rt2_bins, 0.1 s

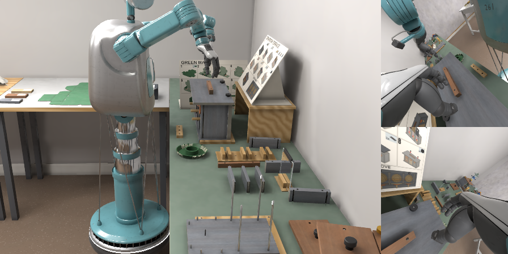R 425 -125 322, 1 -1 -100, 42 -91 1, 50, tips 15 14 125, 24 79 125, 6 79 125. L 424 121 322, 1 0 -100, -6 100 0, 50, tips 16 -15 124, 24 -79 126, 6 -80 125. Base. Camera 238 -2033 788, 5 93 -36, 100 -4 2

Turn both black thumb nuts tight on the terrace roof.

0 128 128 128 128 128 128 121 128 128 128 128 128 128 128 128 128 128 128 128 128 128 128 123 128 128 128 128 128 128 128 128 128 128 128 128
